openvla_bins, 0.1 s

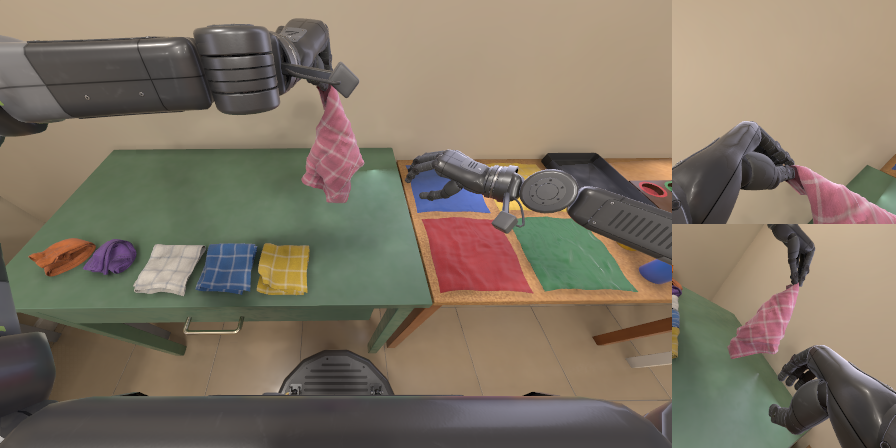R 188 -87 534, -43 20 88, -62 -77 -14, 34, tips 15 22 124, 21 71 126, 4 72 126, -12 72 122, -28 73 109. L -22 -259 420, 19 -3 98, -23 97 7, 0, tips 15 -41 126, 21 -53 126, 4 -48 125, -12 -46 121, -28 -49 109. Base. Head 0 52. Camera 1416, 0 -60 -80

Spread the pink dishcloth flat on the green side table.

128 128 128 128 128 128 91 128 128 128 128 128 128 128 128 128 128 128 128 128 128 128 128 129 127 127 132 135 0 128 128 128 128 128 128 128 128 128 128 128 128 128 128 128 128 128 128 128 128
